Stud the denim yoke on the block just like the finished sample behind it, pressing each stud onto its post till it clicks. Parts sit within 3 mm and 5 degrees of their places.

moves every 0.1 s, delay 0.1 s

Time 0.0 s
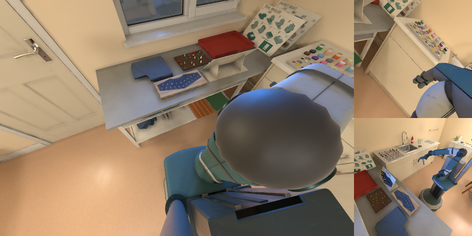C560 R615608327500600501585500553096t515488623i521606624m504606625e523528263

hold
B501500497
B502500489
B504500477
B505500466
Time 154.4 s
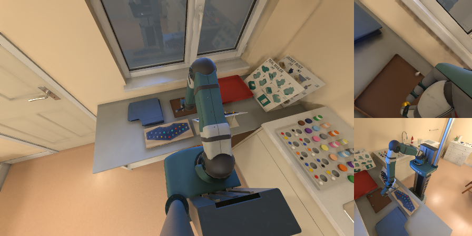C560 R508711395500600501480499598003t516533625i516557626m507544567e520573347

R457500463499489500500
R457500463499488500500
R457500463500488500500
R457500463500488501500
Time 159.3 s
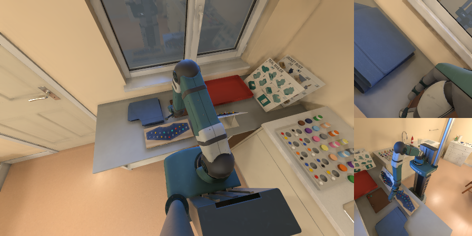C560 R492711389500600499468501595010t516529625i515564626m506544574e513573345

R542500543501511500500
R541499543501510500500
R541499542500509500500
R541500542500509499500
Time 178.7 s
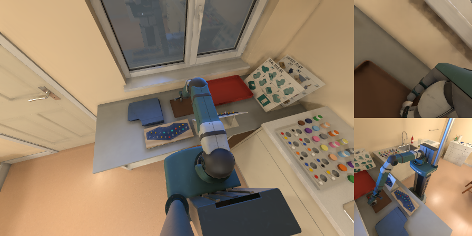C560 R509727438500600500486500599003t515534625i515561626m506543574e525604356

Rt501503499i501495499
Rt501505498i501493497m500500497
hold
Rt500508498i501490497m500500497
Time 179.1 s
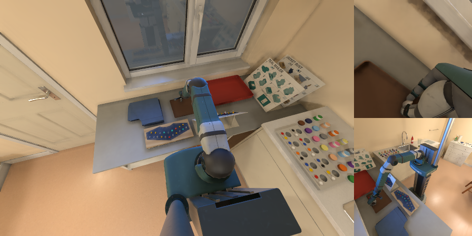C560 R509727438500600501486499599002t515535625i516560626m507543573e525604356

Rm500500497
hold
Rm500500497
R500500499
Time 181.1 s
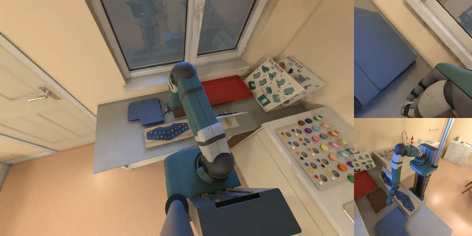C560 R477711388500600500456500590001t515535625i516559626m507544568e502573340

R468500455499489500500
R468501454500489500500
R468500454500488501500
R468500454499488500500
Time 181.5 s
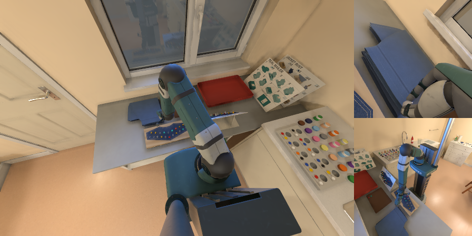C560 R464711369500600500442500582001t515535625i516559626m507544568e492572333

R468500454499488500500
R468500454500488501500
R470501456500488501500
R473502460500489500500
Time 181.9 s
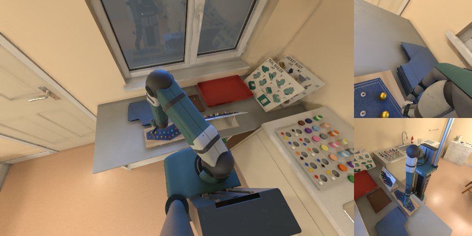C560 R451711350500600500429500570001t515535625i516559626m507544568e482571324

R480505471499492500500
R487507482499495500500
R494506491
R498502496500499500500
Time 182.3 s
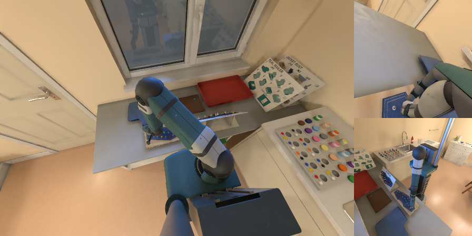C560 R445713340500600500422500562001t515535625i516559626m507544568e477573319

hold
hold
hold
Rt502508498i501492498
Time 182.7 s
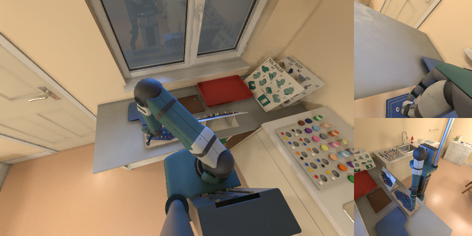C560 R444713340500600500421500562001t515535625i516559626m507544568e476573319

R500505500
R500513501
R500515501
R500512500
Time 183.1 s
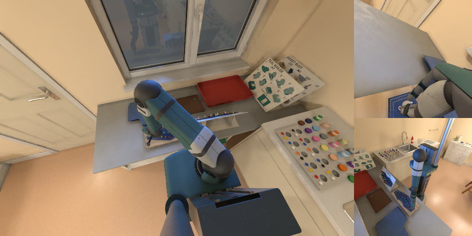C560 R444718340500600500421500562002t515535625i516558626m507544568e475577320

R501508500
R501506500
R500504500
R500502500
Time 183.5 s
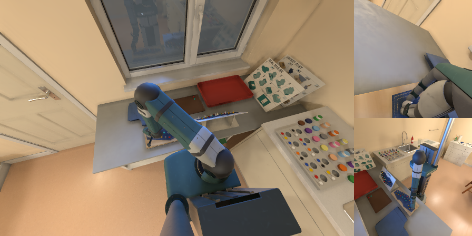C560 R444720340500600500421500562001t515535625i516559626m507544568e474580321

hold
hold
Rt500504499i501496499
Rt499500500i500500501
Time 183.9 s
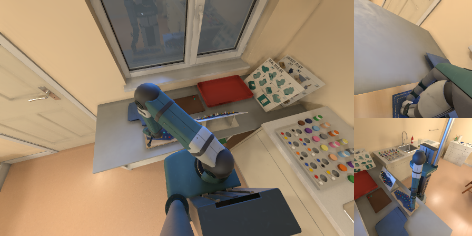C560 R444720340500600500421500562002t515535625i516559626m507544568e474580321

Rt500498500i500502500
Rt500496500i499504499
Rt500493500i499509499m500500502
Rt500494499i499506498
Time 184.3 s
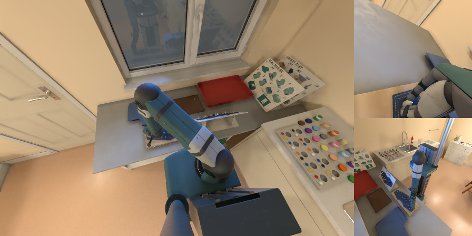C560 R444720340500600500421500562008t515531625i515563626m507544568e474580321

Rt500498499i500502499m500501503
Rm500500502
R500494500i500499500m500500502
R500484500t500501500m500500502
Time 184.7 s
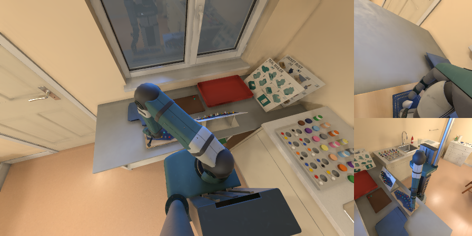C560 R444720340500600500421500562011t515529624i515566625m507544571e474579321

R504478504500502500500i500499500m499500502
R512479512500504500500m499500502
R522485522500508500500m500500502
R531493532500511500500i500499500
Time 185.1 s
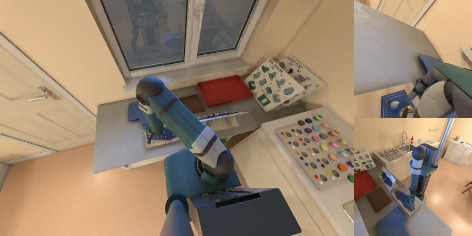C560 R449712344500600500425500566010t515529624i515565625m506543573e480571322

R536498538500513500500m500500501
R539500540500514500500
R540500541500514500500
R540500541500513499500
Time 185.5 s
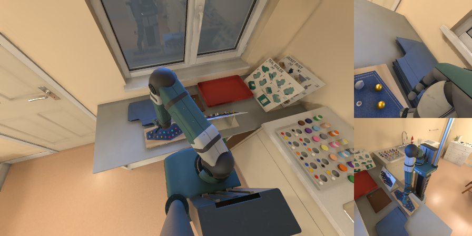C560 R464711360499600500440500580010t515529624i515564625m506543574e491571332

R540500541500513499500
R541499541501513500500
R541500540501513500500
R540500541500512500500
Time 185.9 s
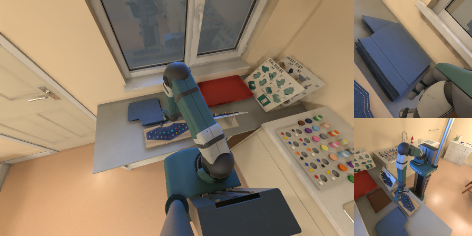C560 R480711377499600500456500590010t515529624i515564625m506543574e503572340

R540500540500512499500
R541499540500511499500
R541500540501511500500
R540500540501511500500
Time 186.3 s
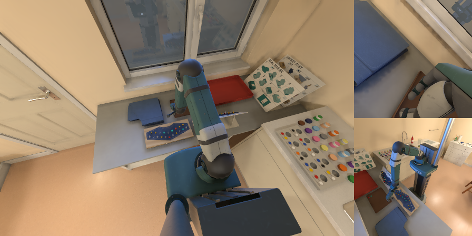C560 R496711394500600500472500596010t515529624i515564625m506543574e514573345

R540500540500510500500
R540499540500509499500
R540499539501509500500
R541499539501509500500
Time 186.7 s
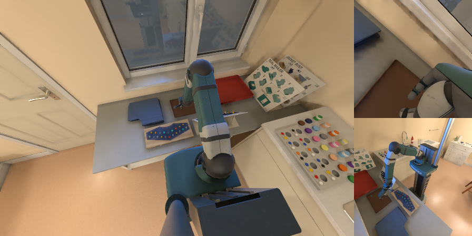C560 R512711410500600500486500599010t515529624i515564625m506543574e525577349

R540500539500508500500
R540500539500508500500
R540500539501507500500
R540501539501507500500
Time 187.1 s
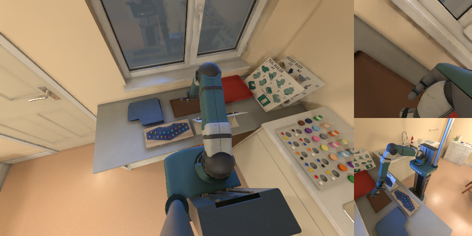C560 R528711427500600499498501600010t515529624i515564625m506543574e534583353

R538505537501506500500
R535511535500505500500
R527516526500504500500
R516517515
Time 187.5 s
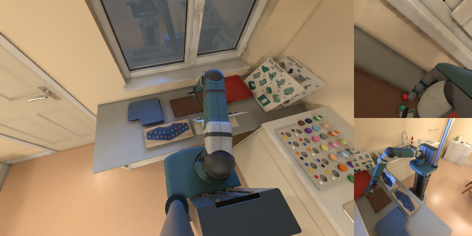C560 R542715441500600499506501600010t515529624i515564625m506543574e541595356

R508512506501501500500
R503505502
R501502500501500500500
R500500500
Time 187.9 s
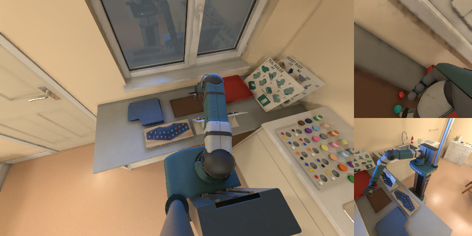C560 R544719443500600500507500600010t515529624i515564625m506543574e542599356

hold
R499503500
R499511499
R500516499
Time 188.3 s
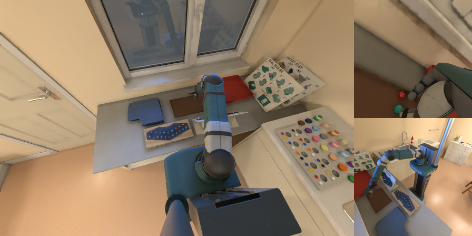C560 R544720443500600500507500600010t515529624i515564625m506543574e542601357

R500516499
R500512500t500502500i500498500
R500510500t500504499i500496499m500500497
R500507500t500502500i500498500m500501500
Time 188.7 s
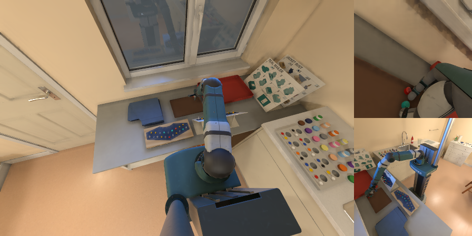C560 R544726443500600500507500600008t515531624i515563625m506543573e542606357

Rt500504499i500497499m500500498
Rt500501500i500501500m500500501
Rt500503499i500497499m500500499
Rm500500497
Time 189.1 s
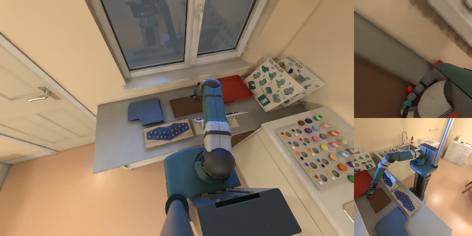C560 R544727442500600500507500600005t515533624i516561624m506544573e542606357

hold
Rt500501500m500500497
Rm500500497
Ri500499500
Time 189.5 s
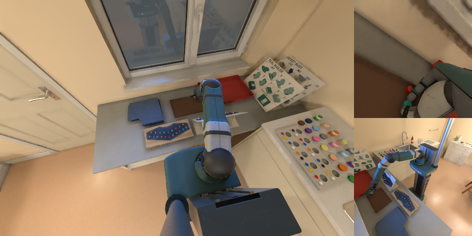C560 R544727443500600500507500600004t515534623i516560624m506544569e542606357

hold
Rt500501500i500498500
R500499500t500502500
R500497500
R500488500i500497499
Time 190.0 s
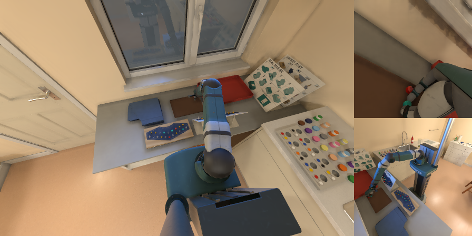C560 R544726442500600500507500600003t515534624i516560625m506544567e542606357

R499479499t500503499
R495473494500499500500
R488472486500498500500
R478475475500496500500
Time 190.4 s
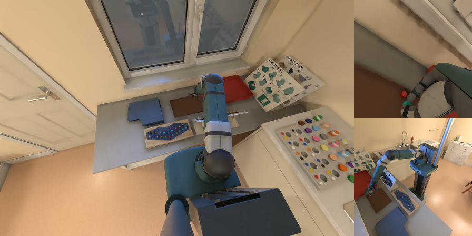C560 R541716440500600500505500600003t515534624i516559625m506544567e541595356

R469481465499495500500
R463489460499494500500
R462496458499493500500
R461500457499492500500
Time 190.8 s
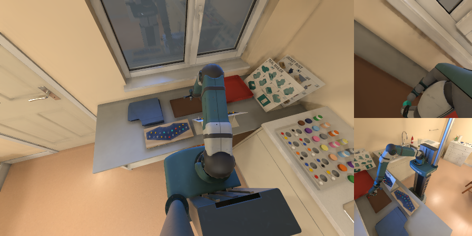C560 R528711424500600500497500600003t515534624i516559625m506544567e534581352

R460501457500492500500
R460501457500492500500
R460500458499491500500
R460500458499491500500
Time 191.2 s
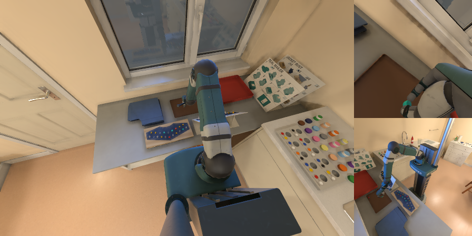C560 R512711406500600500484500599003t515534624i516559625m506544567e524575349

R460500457499490500500
R460501457499490500500
R460501458500489500500
R460501457500488500500
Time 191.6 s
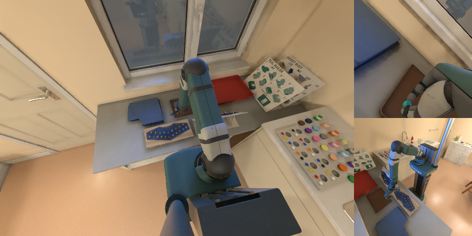C560 R496711388500600500469500595003t515534624i516559625m506544567e513572344

R460500456499488500500
R459500456499488501500
R459500457500487501500
R460500457500486500500
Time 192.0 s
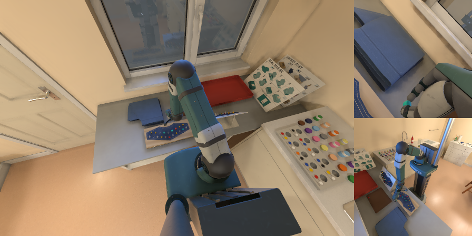C560 R480711370500600500453500588003t515534624i516559625m506544567e501571338

R460500456499486500500
R460500456499486500500
R460500456500485501500
R461501458500486501500
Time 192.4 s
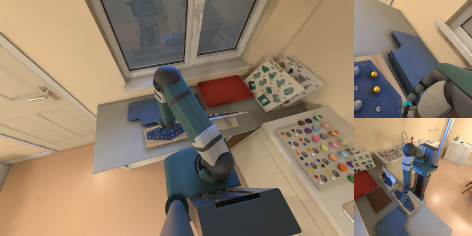C560 R464711352500600500435500576003t515534624i516559625m506544567e488570329

R464502460499487500500
R474505470499490500500
R484508482500494500500
R492506491
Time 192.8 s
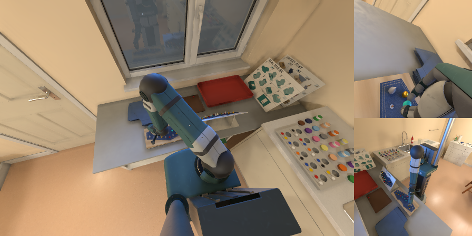C560 R453713341501600500425500566003t515534624i516559625m506544567e480572322

hold
hold
R499500500500500500500
R500502500
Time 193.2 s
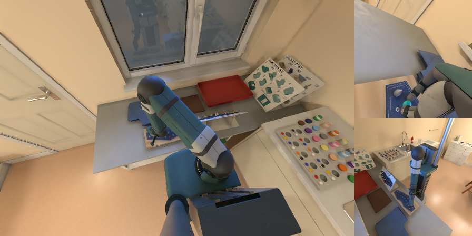C560 R452713340500600500424500565003t515534624i516559625m506544567e479573322

R500509500
R501516500
R500515500
R500510500
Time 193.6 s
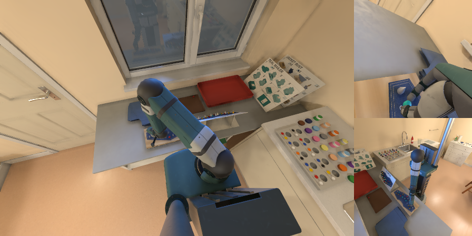C560 R452718339500600500424500565003t515534624i516559625m506544567e477578323

R500507500
R501505500
hold
hold
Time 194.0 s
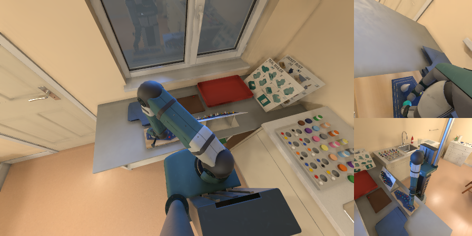C560 R452721339500600500424500565003t515534624i516559625m506544567e476580324

hold
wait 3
R501500500
hold
hold
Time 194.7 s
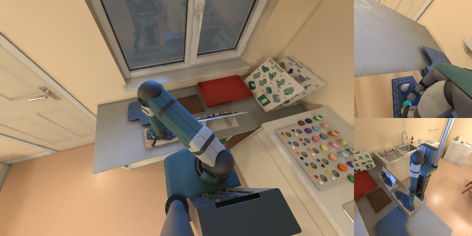C560 R452721339500600500424500565003t515534624i516560625m506544567e476580324

Rt500502500i500498500
Rt500501500i500499500
Rt500499500i500501500
Rt500498500i500502500
Rt500498500
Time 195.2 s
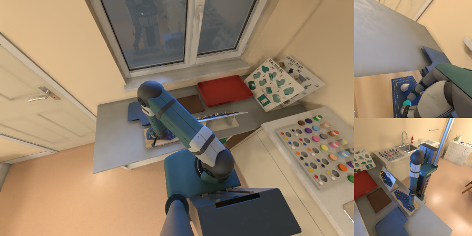C560 R453721339500600500424500565004t515534624i516561625m506544567e476580324

hold
R500498500t500498500m500500501
R500489500t500498500i500502500m500499503
R501479502500501500500t500498500m500500505
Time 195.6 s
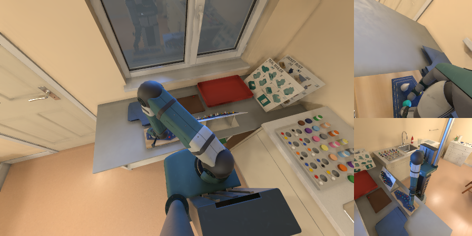C560 R453720339500600500424500565007t515531624i516562625m506544568e477578323

R507477509500503500500m500500505
R515481518500506500500t500499500i499501500m500500502
R524489530500510500500m500500502
R531496538500513500500
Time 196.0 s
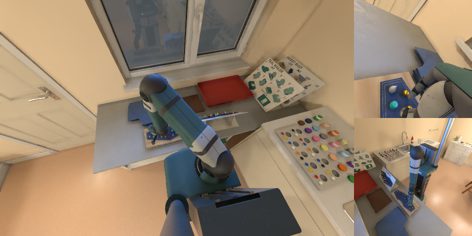C560 R457711345500600500428500570009t515530624i515564625m507543573e484570326

R535499542500514500500i500501500
R536500543500514500500
R536500544500513500500
R536500544500513500500
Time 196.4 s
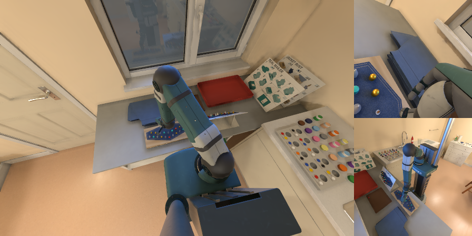C560 R470711362500600500444500583010t515530624i515565625m507543574e495571335

R537500544501513500500
R537500543500512500500
R537499543500511499500
R537499543500511499500
